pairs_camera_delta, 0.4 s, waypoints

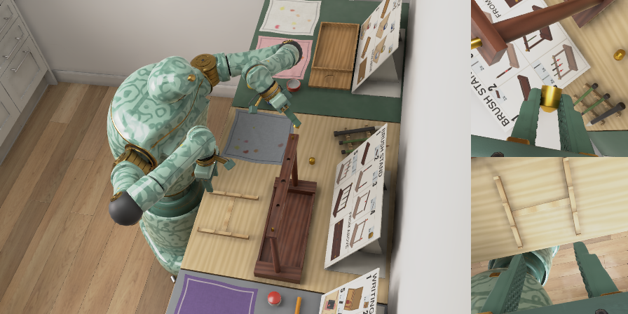R -75 76 1702, 12 59 80, -23 80 -56, 52. L 199 -117 1759, 64 70 32, -14 -30 94, 20. Base. Camera 1627, -12 -60 -79

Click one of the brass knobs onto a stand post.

R: position x=+0 y=+0 z=+0 | L: position x=-13 y=-2 z=-48 rotation rx=+8.9 ry=+19.2 rz=+2.9 grip=-20 | base forward=+0 left=+0 turn_left=+0.0
